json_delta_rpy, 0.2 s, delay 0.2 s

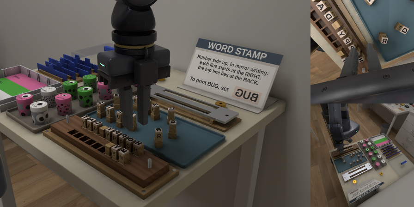R 301 -257 72, -1 0 -100, 81 -59 -1, 19. Base. Camera -165 -457 333, 86 30 -41, 34 -94 1

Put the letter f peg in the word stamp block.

{"arm": {"position": {"x": 41.0, "y": -8.4, "z": -1.1}, "rotation": {"roll": 0.0, "pitch": 0.4, "yaw": -11.4}}}
